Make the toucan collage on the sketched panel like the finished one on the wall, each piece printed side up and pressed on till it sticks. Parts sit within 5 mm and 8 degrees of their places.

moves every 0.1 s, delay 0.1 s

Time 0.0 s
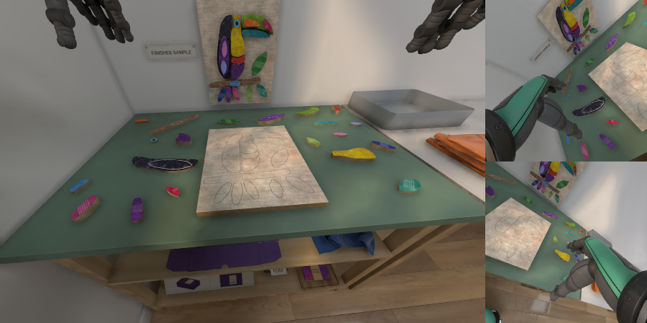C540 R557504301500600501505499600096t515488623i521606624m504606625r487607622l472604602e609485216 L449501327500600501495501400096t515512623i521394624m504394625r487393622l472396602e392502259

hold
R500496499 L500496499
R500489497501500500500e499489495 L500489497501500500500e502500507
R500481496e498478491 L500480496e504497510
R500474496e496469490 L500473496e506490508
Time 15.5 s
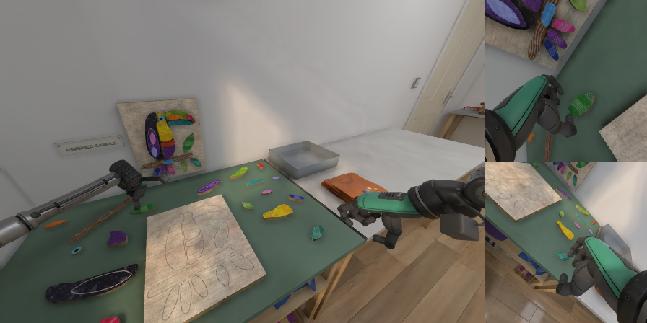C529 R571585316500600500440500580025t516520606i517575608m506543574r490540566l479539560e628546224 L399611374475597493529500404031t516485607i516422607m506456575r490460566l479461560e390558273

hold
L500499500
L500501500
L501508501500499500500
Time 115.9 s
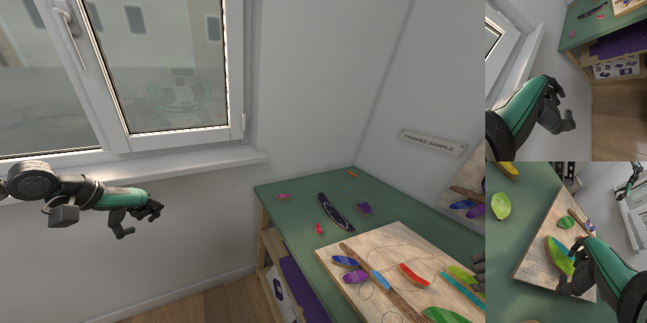C529 R645613300496597525401499486026t516519606i516576607m507544568r490540560l478540555e627552227 L437585323500600500432500426017t517475606i517431608m506457574r490460566l479461560e372539237

R506506502m500499505r500500504l500500502
R500504500500500499500r500501503
R499503499r500500502l500500502
R500504499i500501501
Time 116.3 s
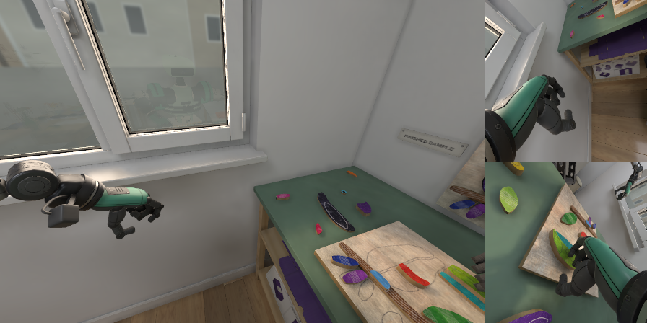C529 R648615300496597525401499486025t516519606i516574607m507543574r490540565l478540558e626557230 L437585323500600500432500426017t517475606i517431608m506457574r490460566l479461560e372539237

R501506500r500500501l501500501
Rl501499501
Ri500502502
Ri499502503
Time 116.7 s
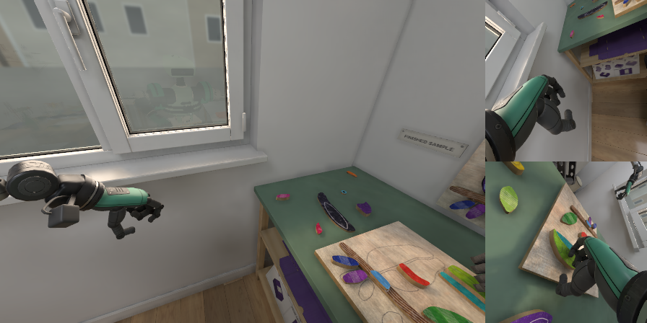C529 R648615300496597525401499486025t516519606i517575606m507543574r490540566l479539560e626557231 L437585323500600500432500426017t517475606i517431608m506457574r490460566l479461560e372539237

hold
R501504500t500502500i500499502
R501498500t500501500i500500501
R499492501t500503499i500497500m500500498r500501498l500500498
R490489509t500503499i500497499m500500497r500500497
R478490518500503500500t500503499i500497499m500500497r500500497l501500497
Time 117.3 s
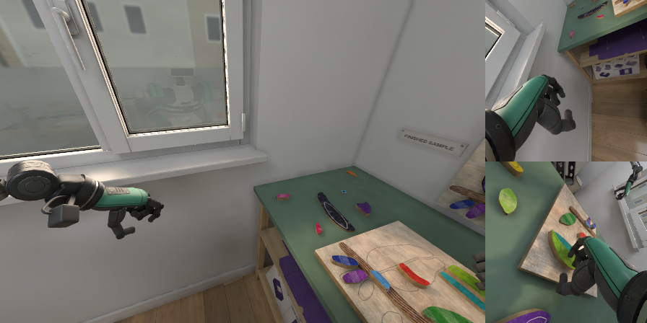C529 R647613300496597525401499486022t516521606i517573607m507543573r490540565l479539559e625556230 L437585323500600500432500426017t517475606i517431608m506457574r490460566l479461560e371539237

R466493527499509500500t500499501i500499501m499500502r500500502l500500502
R459496534497516500500l500500502
R455499538496522500500t500501500i500497500m500500501r500500501l500500501
R453500540496526500500t500501500i500499500m500500501r500500501l500500501e499504502
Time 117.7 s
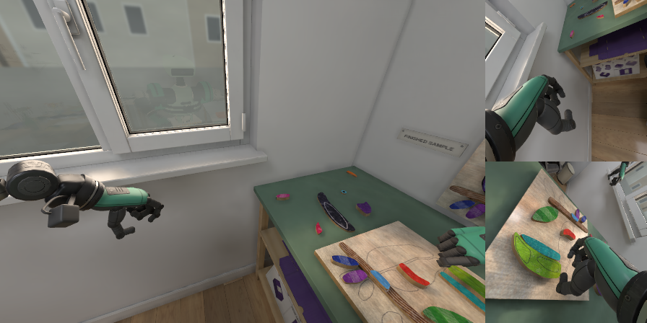C529 R634611313500597522400500502021t516521606i517571607m506543573r490540566l479539559e626557230 L437585323500600500432500426017t517475606i517431608m506457574r490460566l479461560e372539237

R452501540496527501500t500504499i500497499m500500499r500500499l500500499e497508505
R452500541496527502500t501500500i500501500m500500501r500500501l500500501e495511512
R452501541497527502500e492516516
R452502541497527502500t500499501i500502501e490518520
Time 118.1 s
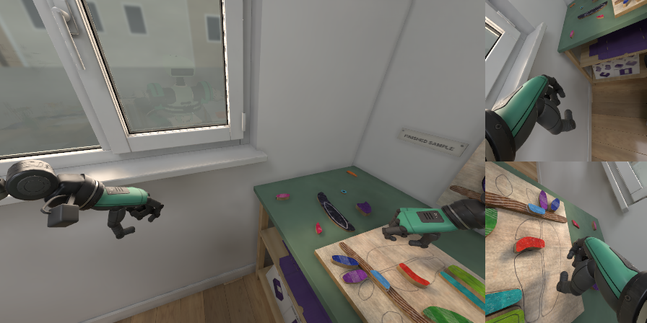C529 R614611329506599514408500539018t517524606i517570607m506543573r490540566l478539559e624560233 L437585323500600500432500426017t517475606i517431608m506457574r490460566l479461560e372539237

R452502541497527502500
R452501542497527502500
R452501542498527503500
R453502541498527503500
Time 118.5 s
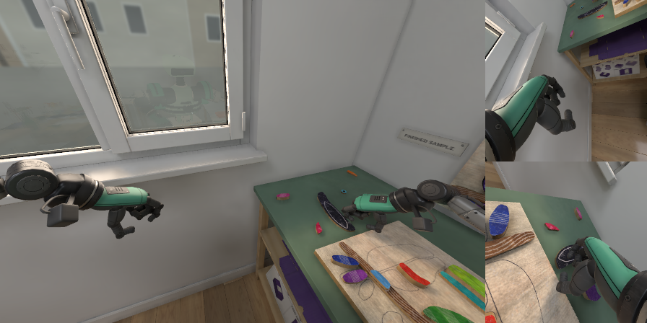C529 R597612344507599507426501567019t517523607i517571608m506543574r490540566l478539560e619568243 L437584323500600500432500426017t517475606i517431608m506457574r490460566l479461560e372539237

R453502541498526503500
R453502541498526503500
R453502541499527503500
R453502541499526503500
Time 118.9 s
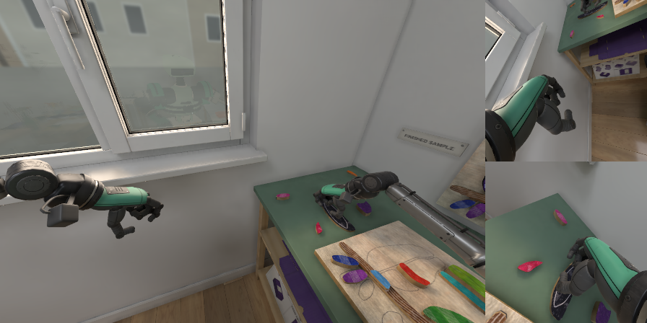C529 R575613362503600501459501591019t517523607i517571608m506543574r490540566l478539560e608574258 L437584323500600500432500426017t517475606i517431608m506457574r490460566l479461560e372539237

R454502540500521503500
R455501538500515502500
R460501534500509500500
R465501530
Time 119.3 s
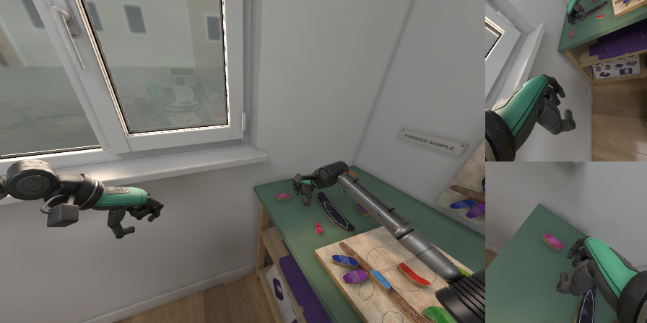C529 R556613379499600499485501599019t517523607i517571608m506543574r490540566l478539560e591576274 L437584323500600500432500426017t517475606i517431608m506457574r490460566l479461560e372539237

R472501524
R479500518
R489500510
hold
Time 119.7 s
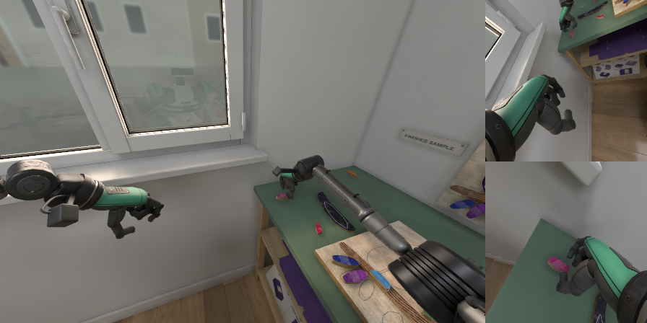C529 R546614388500600499486501599019t517523607i517571608m506543574r490540566l478539560e577572283 L437585323500600500432500426017t517475606i517431608m506457574r490460566l479461560e372539237

hold
hold
hold
R500500500
R500501501
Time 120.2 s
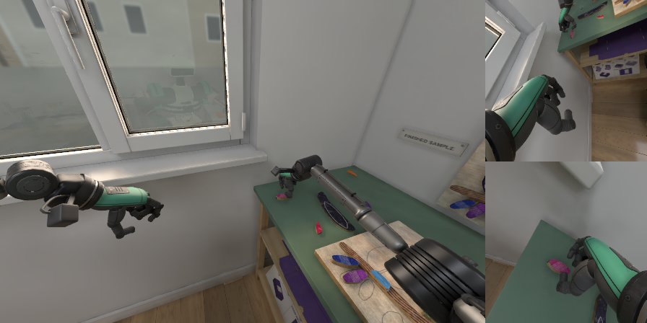C529 R545614388500600500486500599019t517523607i517571608m506543574r490540566l478539560e576572284 L437584323500600500432500426017t517475606i517431608m506457574r490460566l479461560e372539237

hold
hold
hold
R499506500
R498513500501501501500
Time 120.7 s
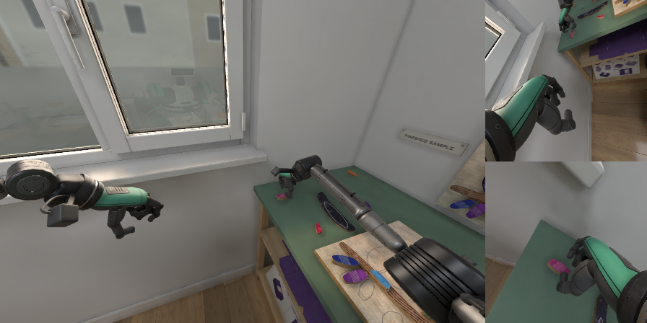C529 R545614388500600500486500599019t517523607i517571608m506543574r490540566l478539560e575571284 L437584323500600500432500426017t517475606i517431608m506457574r490460566l479461560e372539237

R498516500
R500513500
R500509500
R500507499
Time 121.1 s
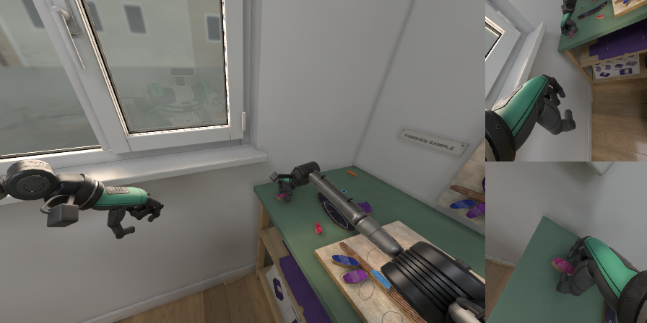C529 R545620389499600500487500599019t517523607i517571608m506543574r490540566l478539560e574573284 L437584323500600500432500426017t517475606i517431608m506457574r490460566l479461560e372539236

R500504499
hold
hold
Rt500503500i500497500
Rt501509500i501492500
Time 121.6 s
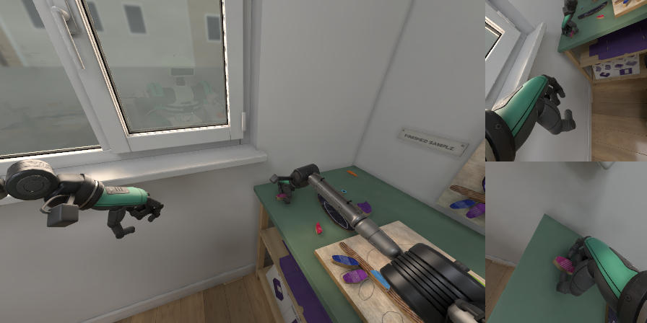C529 R545622388499600500487500599019t517523607i517571608m506543574r490540566l478539560e574574283 L437584323500600500432500426017t517475606i517431608m506457574r490460566l479461560e372539237

Rt501512500i501488500
Ri501495500
Rt500499499i500499499
Rt500498497i501497497m500500498r500500498l500500498
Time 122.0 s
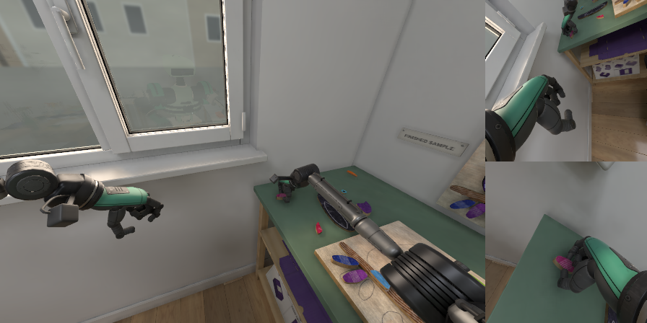C529 R545621388499600500487499599009t517530608i518565609m506543574r490540566l478539560e574574283 L437584323500600500432500426017t517475606i517431608m506457574r490460566l479461560e372539237

Rm500500497r500500497l501500497
Rt500502498i500495498m500500497
Rm500500497r500500497l501501497
Ri500497500m500500497r500500497
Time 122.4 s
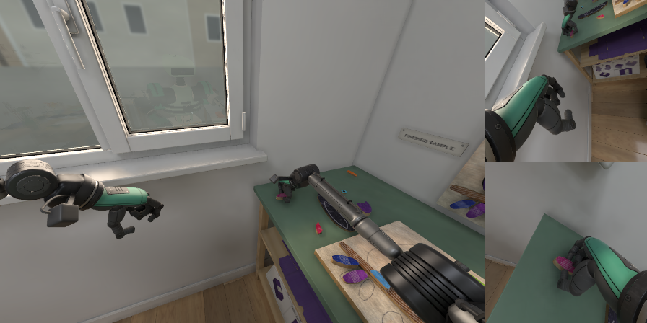C529 R545622388499600500487500599010t517528606i518563607m506543571r490540564l479539557e574574283 L437584323500600500432500426017t517475606i517431608m506457574r490460566l479461560e372539236

R500499500m500500497r500500497l500500498
R500493500m500500497r500500497l500500498
R501487498i501495498m500500497l500500498
R506484488500499500500
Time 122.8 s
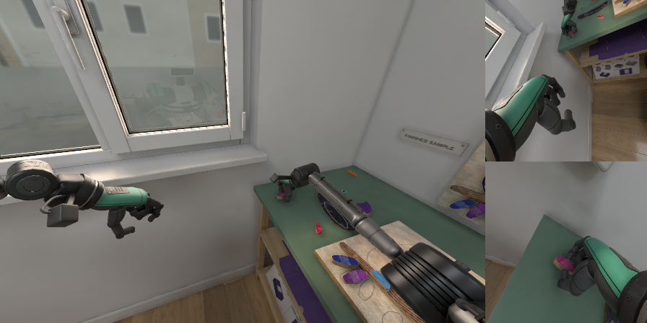C529 R545620388499600500487499599010t517529606i518564608m506543567r491540560l479540554e574574283 L437584323500600500432500426017t517475606i517431608m506457574r490460566l479461560e372539236

R512486476500497500500m500501498r499501499l500501499
R519489464500495500500e540510475
R524491456500492500500
R527493449499491500500t500501499r500501499l500501499
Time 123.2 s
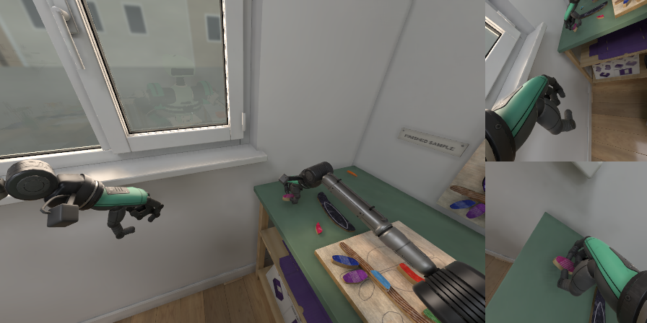C529 R549615380499600501483499599010t517529606i518563608m506544565r490541558l478541553e585577277 L437585323500600500432500426017t517475606i517431608m506457574r490460566l479461560e372539236

R527494446499490500500
R525494444499490500500
R524495443499490500500
R522496442499490500500
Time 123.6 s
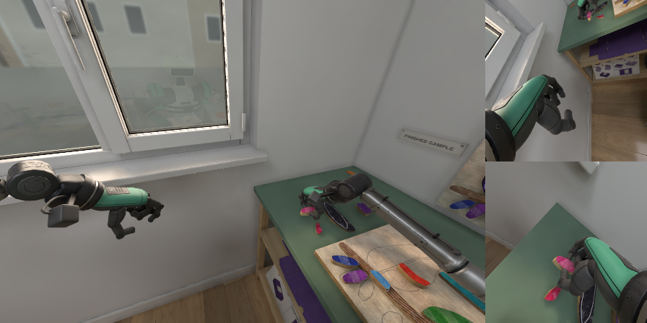C529 R561612356500600501469499595010t517529606i518563608m506544565r490541558l478542552e604579260 L437585323500600500432500426017t517475606i517431608m506457574r490460566l479461560e372539237

R520496441499490500500
R519496441499490500500e538461449
R518497442499490500500e535445451
R515498444499490501500
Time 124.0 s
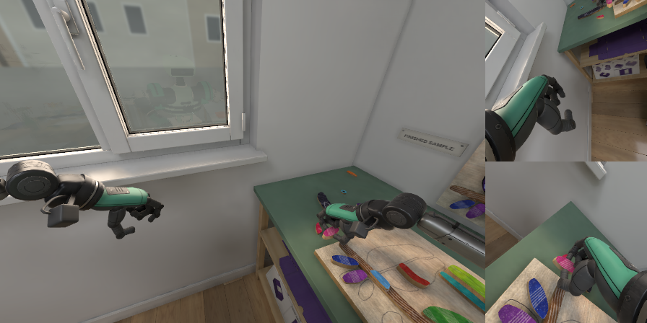C529 R568611335500600502458499591010t518529606i518563608m506544565r490541558l478542552e620569238 L437585323500600500432500426017t517475606i517431608m506457574r490460566l479461560e372539237

R511498447498490501500
R508498451498491500500e506408476
R508499456499493500500e495422482
R509501465500496501500e491445485
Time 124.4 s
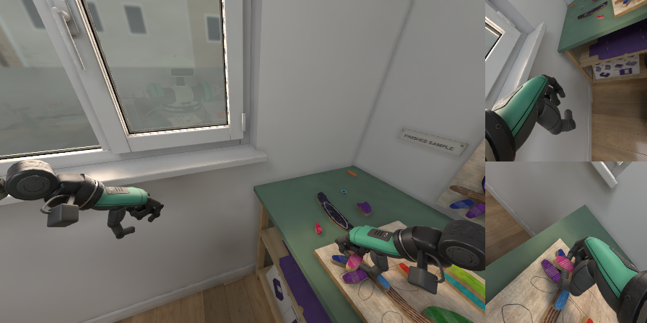C529 R573610313500600501446500584010t518529606i518563608m506544565r490541558l478542552e628535224 L437584323500600500432500426017t517475606i517431608m506457574r490460566l479461560e371539237

R508504473
R505503484499499501500
R503501494499499500500
hold
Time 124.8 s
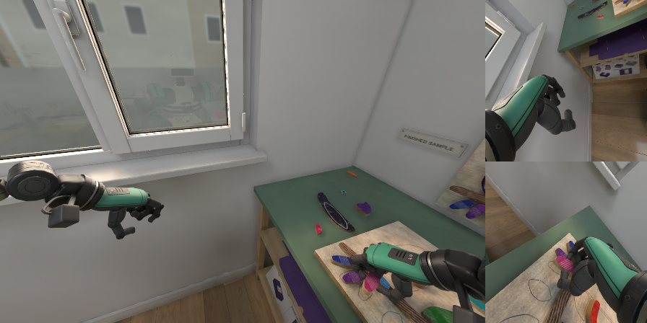C529 R576611301499600500442499582010t518529606i518563608m506544565r490541558l478542552e625518219 L437585323500600500432500426017t517475606i517431608m506457574r490460566l479461560e372539237

hold
R499507500
R500514499
R500514499
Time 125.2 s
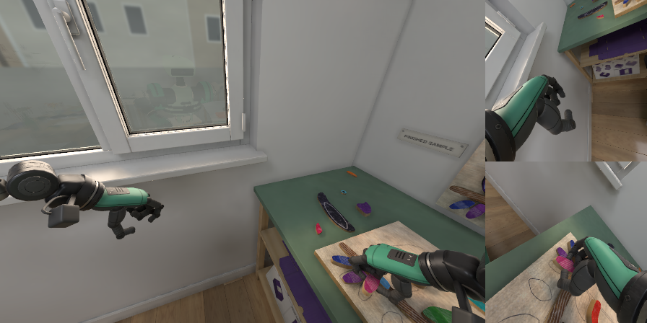C529 R576613301500600500442500581010t518529606i518563608m506544565r490541558l478542552e625519219 L437585323500600500432500426017t517475606i517431608m506457574r490460566l479461560e372539237

R500509500
R500504500
hold
hold
